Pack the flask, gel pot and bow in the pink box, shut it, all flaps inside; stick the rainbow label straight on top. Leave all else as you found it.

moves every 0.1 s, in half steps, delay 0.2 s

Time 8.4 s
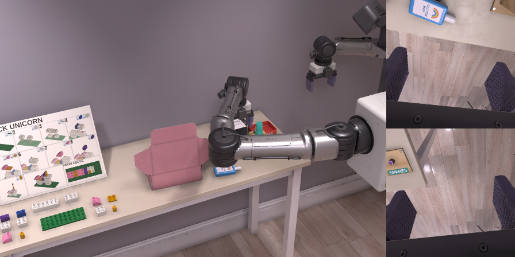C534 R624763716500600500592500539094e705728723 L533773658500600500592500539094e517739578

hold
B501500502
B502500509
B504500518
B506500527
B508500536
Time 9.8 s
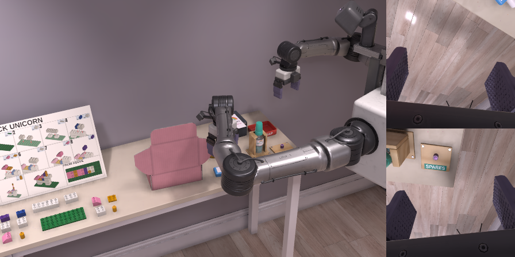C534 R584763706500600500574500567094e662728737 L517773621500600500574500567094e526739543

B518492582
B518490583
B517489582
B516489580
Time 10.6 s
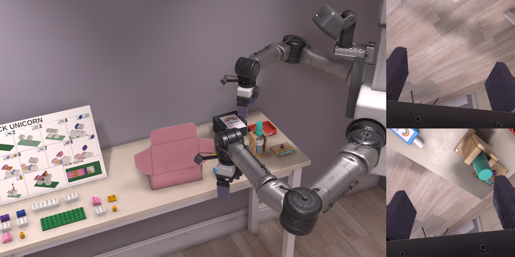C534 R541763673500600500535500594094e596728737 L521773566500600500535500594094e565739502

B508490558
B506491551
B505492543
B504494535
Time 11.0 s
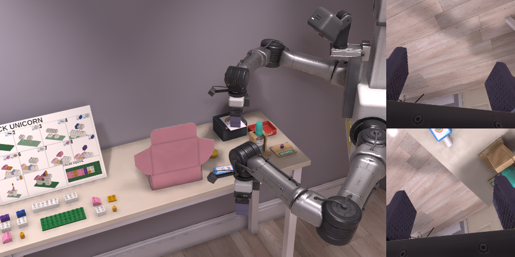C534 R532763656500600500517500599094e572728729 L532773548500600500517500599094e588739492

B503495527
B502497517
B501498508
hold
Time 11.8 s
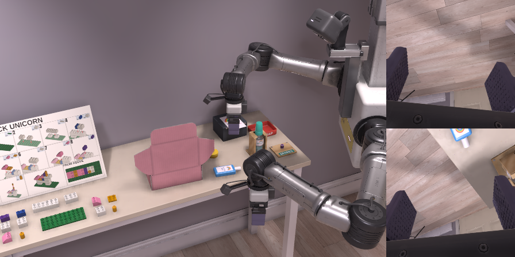C534 R529763646500600500506500600094e559728721 L541773539500600500506500600094e604739488

R491508507500488500460
R479516513500474500460
R470526520500460500460
R462530523500448500500
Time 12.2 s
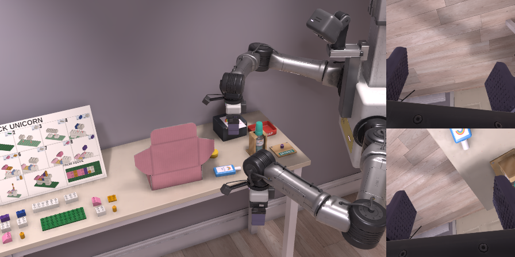C534 R527764647500600500500500600094e559728721 L541773538500600500506500600094e604739488

R458534528500442500500
R455536529500442500460
R455536529499442502460
R456536527500442500465e502514505
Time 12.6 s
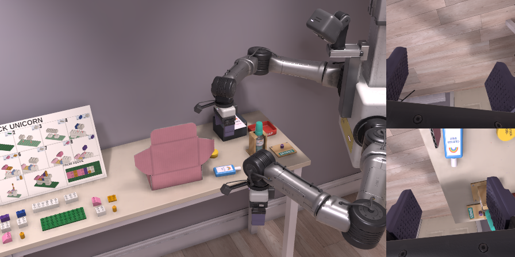C534 R519771652500600500463500593075e559733723 L541773538500600500506500600094e604739488

R455534529502440501500
R455534529502440501500
R458536528499440502500
R458534528499442502500
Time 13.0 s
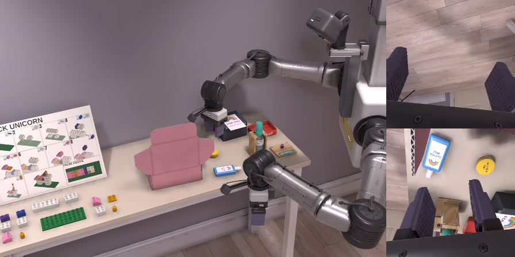C534 R510778658500600500427500568039e559737723 L541773538500600500506500600094e604739488

R456536527500442500500
R456536527500440500500
R456534527500440500500
R458534528500442500500
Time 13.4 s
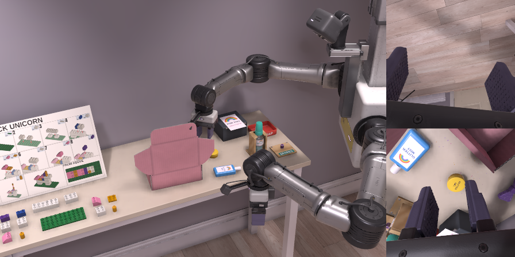C534 R500786664500600500405500531035e558741722 L541773538500600500506500600094e604739488

R458534528499444502500e493508482
R461530525499448502500
R471522518501460503500
R480516511502472501500
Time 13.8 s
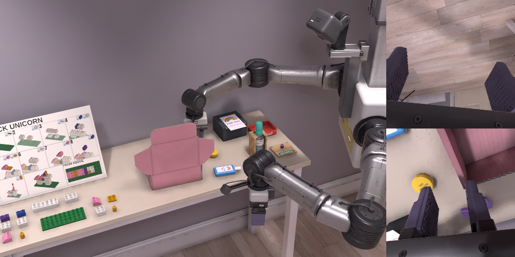C534 R491794670500600500401500488035e557745718 L541773538500600500506500600094e604739488

R491510507500486500500
R497502503500496500500
hold
hold
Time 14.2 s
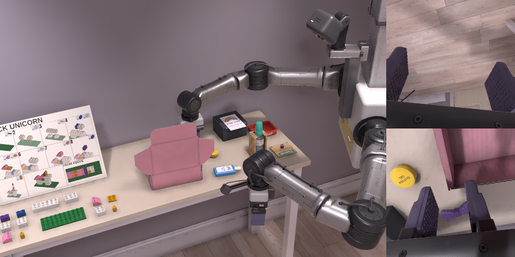C534 R487797672500600500404500471035e557746715 L541773538500600500506500600094e604739489

R506518487
R509538473500500500494
R509556473
R506560481
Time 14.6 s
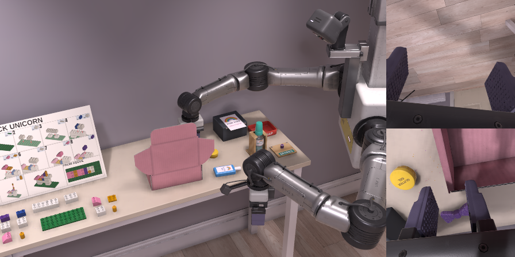C534 R488799671500600500404500471035e557747715 L540773539500600500506500600094e604739489

R504556491500500500494
R501544498499500502494
R499526502500500500494
R500508500500500500494
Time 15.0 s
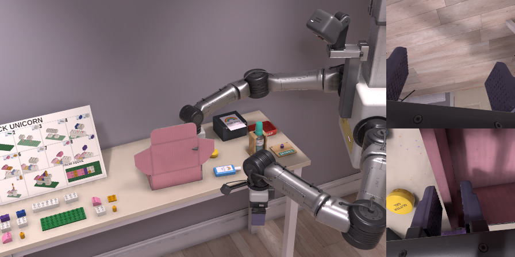C534 R489811667500600500404500471023e557754712 L541773538500600500506500600094e604739489

R500498500500500500494
R500498500500500500494
R500500500500500500495
R500500500500500500496
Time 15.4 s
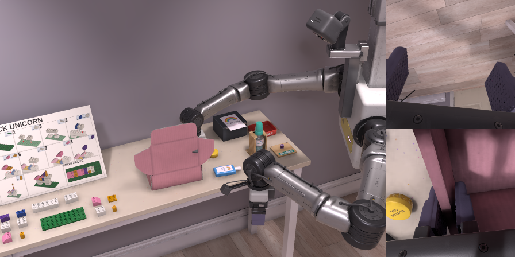C534 R489813667500600500404500471011e557755712 L541773538500600500506500600094e604739489

hold
hold
R500480500500500500497
R501462498500502500500
R505460493500508500500e501472509
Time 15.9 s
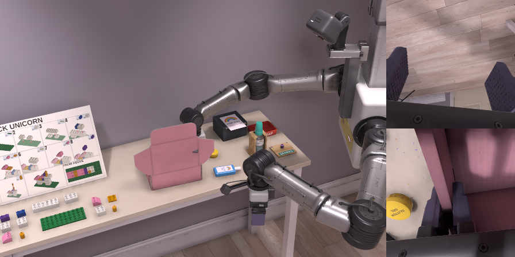C534 R489813667500600500404500471009e557755712 L541773538500600500506500600094e604739489

R513474486500516500500
R520486478500526500500
R527496472500532500500
R527498468499536502500
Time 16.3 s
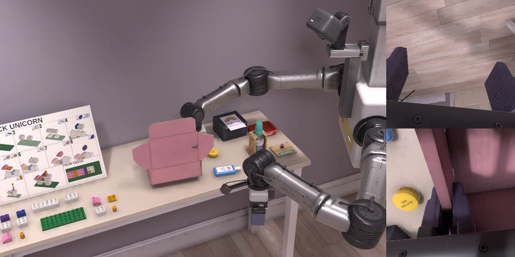C534 R490806666500600500403500477009e556751713 L540773538500600500506500600094e604739488

R525500467497538501500
R523500466498536499500
R521500466500536500500
R519500465500536500500
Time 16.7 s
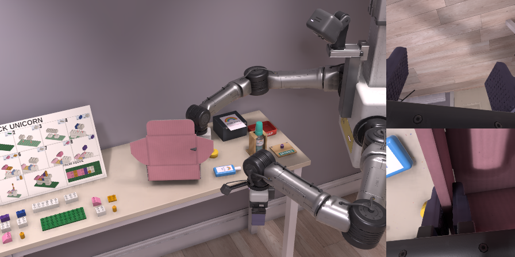C534 R496805660500600500400500503009e557752714 L541773538500600500506500600094e604739488

R517500466500536500500
R512500466500536500500e495496481
R510498467500536500500
R508498466499538502500
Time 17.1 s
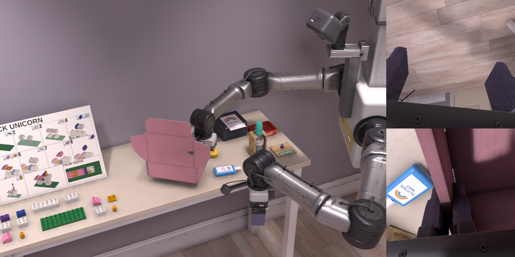C534 R500806652500600500405500530009e556753711 L541773538500600500506500600094e604739488

R508500466499538502500
R505500467500536500500
R503500468500536500500
R498500469500536500500
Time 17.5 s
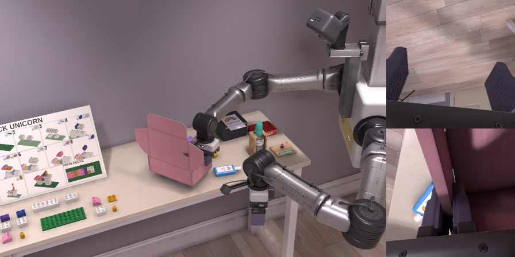C534 R502805645500600500417500555009e555752707 L541773538500600500506500600094e604739488

R498498469499536502500
R496498470499536502500
R495500472500536500500
R492500473500536500500e498496469
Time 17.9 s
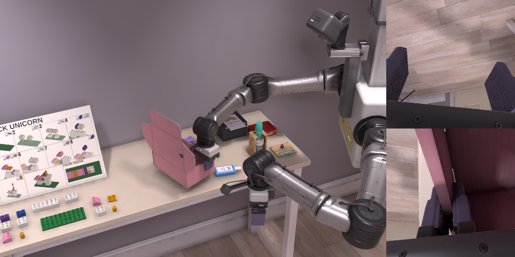C534 R502805638500600500435500576009e555753701 L541773538500600500506500600094e604739488

R491500475499536502500e497496471
R488498477499536502500e496494468
R487500479500536500500
R486500481500534500500
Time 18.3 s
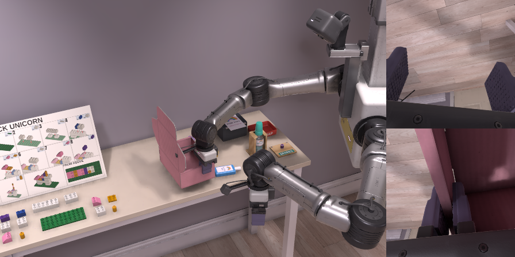C534 R501805632500600500458500591009e554753694 L541773538500600500506500600094e604739488

R487502484502532501500
R489514489502522501500
R494528493499512502500
R499534497
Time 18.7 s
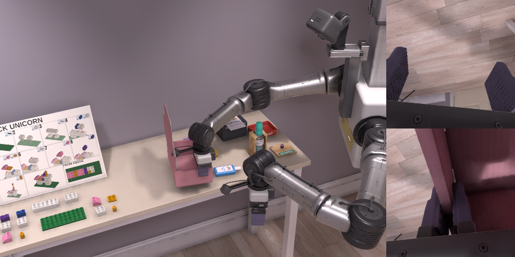C534 R498806628500600500483500599009e554753687 L541773538500600500506500600094e604739488

R500532500500502500523
R500520500
hold
hold
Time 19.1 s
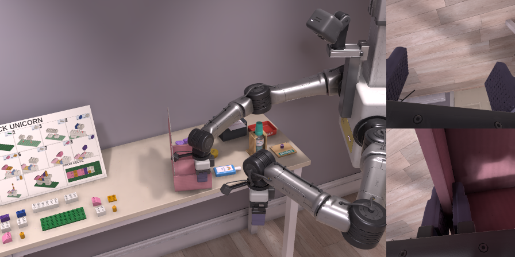C534 R498812627500600500489500599009e555757685 L541773539500600500506500600094e604739488

hold
hold
hold
hold
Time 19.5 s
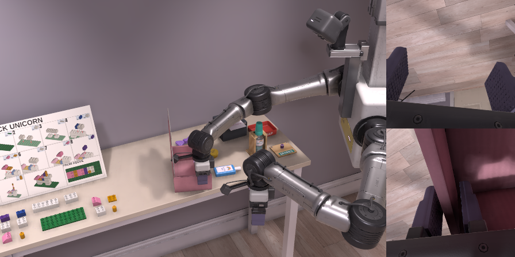C534 R498813627500600500489500599029e555757684 L541773538500600500506500600094e604739488

hold
hold
R500478500
R500456500
R502438505
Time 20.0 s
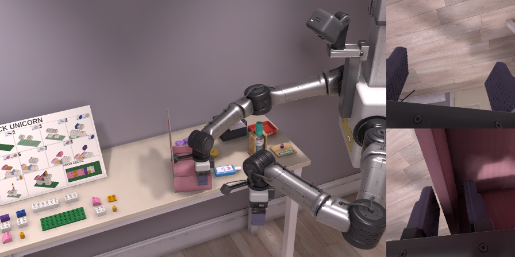C534 R498813627500600500489500599032e555757684 L541773538500600500506500600094e604739488

R512434512500498500536
R537450531500496500500e495470567
R560474547500494500500
R573496559501494498500
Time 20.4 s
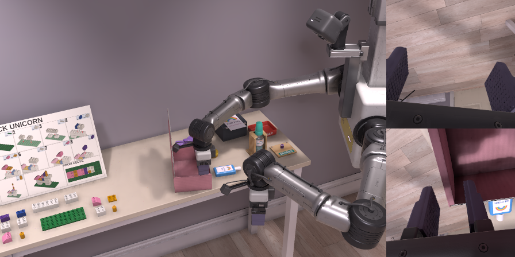C534 R500800629499600500488500599032e554752689 L540773538500600500506500600094e604739488

R578506562501492498500
R578510562501492498500
R578512562501492498500
R575512558501492498500
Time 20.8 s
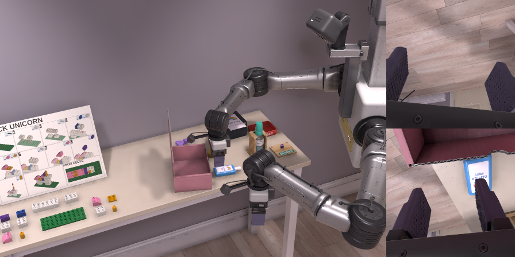C534 R515798641499600500483500598060e556750710 L541773538500600500506500600094e604739488

R569510553499494497500
R552508542499496497500
R534506528500496500500e516500535
R518504514e506494516
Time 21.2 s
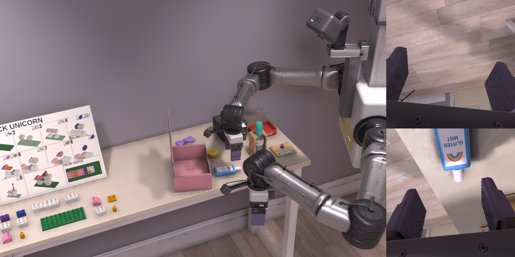C534 R530800653500600500478500598068e561753727 L541773538500600500506500600094e604739488

hold
hold
hold
R485516496500502500500
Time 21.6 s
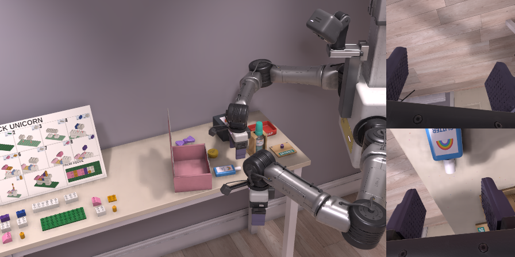C534 R533801656499600500477500597068e563752732 L541773538500600500506500600094e604739488

R468532493500504500495
R455548489
R451558488500504500500
R463564491
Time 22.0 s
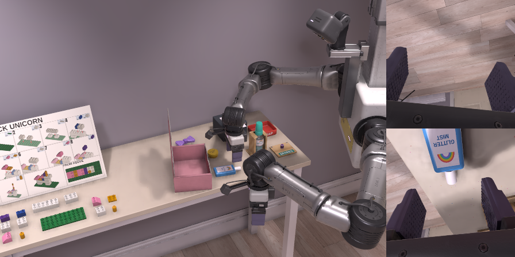C534 R529805655500600500478500598068e563754730 L541773538500600500506500600094e604739489

R478562495500502500494
R488554497
R492542499499500502494
R496522500
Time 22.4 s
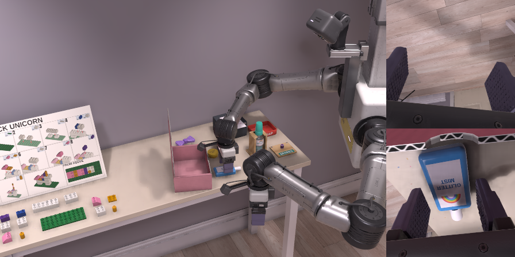C534 R522819653500600500480500598057e561761724 L541773538500600500506500600094e604739489

R500506500500500500494
R500500500
R500500500500500500494
hold
